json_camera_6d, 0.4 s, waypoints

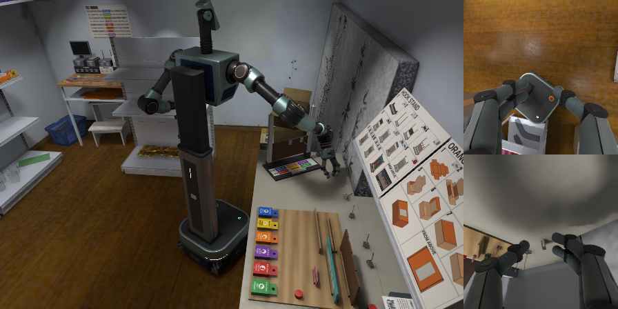R 540 109 1618, 18 98 1, 86 -16 49, 35, tips 0 -27 146, 12 25 147, -12 26 147. L -342 -130 2059, -29 88 37, 10 -35 93, 39, tips 0 29 146, 12 -28 146, -12 -28 147. Base. Camera 1878, -3 -84 -55
{"right": {"position": [0.540, 0.109, 1.618], "rotation": [-0.483, 0.083, 0.872, 0.856, -0.165, 0.490], "gripper": 0.035, "thumb": [0.000, -0.027, 0.146], "index": [0.012, 0.025, 0.147], "middle": [-0.012, 0.026, 0.147]}, "left": {"position": [-0.342, -0.130, 2.059], "rotation": [-0.952, -0.307, -0.012, 0.102, -0.352, 0.931], "gripper": 0.039, "thumb": [0.000, 0.029, 0.146], "index": [0.012, -0.028, 0.146], "middle": [-0.012, -0.028, 0.147]}, "base": [0.000, 0.000, 0.000]}

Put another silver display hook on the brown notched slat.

{"right": {"position": [0.581, 0.147, 1.557], "rotation": [-0.167, 0.034, 0.985, 0.968, -0.186, 0.170], "gripper": 0.035, "thumb": [0.000, -0.027, 0.146], "index": [0.012, 0.026, 0.147], "middle": [-0.012, 0.026, 0.147]}, "left": {"position": [-0.342, -0.129, 2.059], "rotation": [-0.952, -0.307, -0.012, 0.101, -0.351, 0.931], "gripper": 0.039, "thumb": [0.000, 0.029, 0.146], "index": [0.012, -0.028, 0.146], "middle": [-0.012, -0.028, 0.147]}, "base": [0.000, 0.000, 0.000]}
